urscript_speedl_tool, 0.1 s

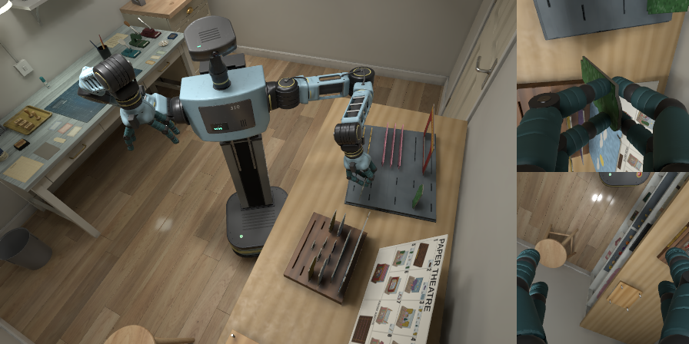R -382 592 602, 0 100 0, 100 0 8, 112, tips 19 -66 131, 19 66 131, -19 66 131, -19 -66 131. L 255 912 627, 31 94 -15, 85 -34 -40, 0, tips 19 14 131, 19 0 126, -19 1 125, -19 15 132. Base. Camera 1162, -10 79 60, 99 13 0

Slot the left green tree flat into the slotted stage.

speedl(in_tool([0.000, 0.000, 0.000, 0.00, 0.00, 0.00]), a=5) # right
rq_move(0) # right
set_thumb([0.000, 0.000, 0.000]) # right
set_index([0.000, 0.000, 0.000]) # right
set_middle([0.000, 0.000, 0.000]) # right
set_ring([0.000, 0.000, 0.000]) # right
speedl(in_tool([-0.091, -0.176, -0.078, -0.02, -0.05, 0.16]), a=5) # left
rq_move(255) # left
set_thumb([0.000, 0.000, 0.000]) # left
set_index([0.000, 0.000, 0.000]) # left
set_middle([0.000, 0.000, 0.000]) # left
set_ring([0.000, 0.000, 0.000]) # left
set_base([0.000, 0.000, 0.00])
